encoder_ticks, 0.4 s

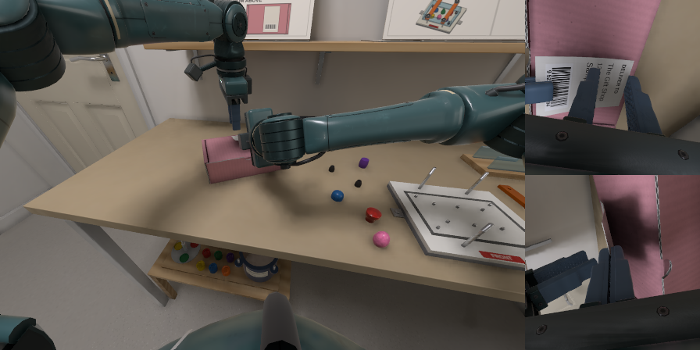R joints 109 17 -100 112 -142 67 0, 525 64 105, 84 34 -42, -38 -17 -91, 0. L joints 126 11 -123 59 126 -86 150, 578 115 125, 12 6 -99, 91 39 14, 27. Torso joints 148. Base. Camera 115 6 308, 78 6 -62, 7 -100 0
3294,2246,909,3318,438,2811,2053,0,3485,2174,645,2718,3478,1064,3759,27,148,0,0,2048

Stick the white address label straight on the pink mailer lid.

3270,2248,894,3340,399,2824,2079,0,3398,2108,643,2602,3517,1042,3726,27,149,0,0,2048
